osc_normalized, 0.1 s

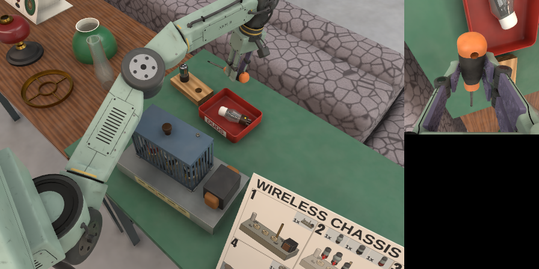R 833 222 110, -18 7 -98, -98 3 18, 32. Base. Camera 324 -357 833, 32 49 -81, 83 -56 -2

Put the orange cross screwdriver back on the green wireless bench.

[0.056, 0.061, -0.088, 0.113, -0.061, 0.017, 1.00, 0.000, 0.000, 0.000]
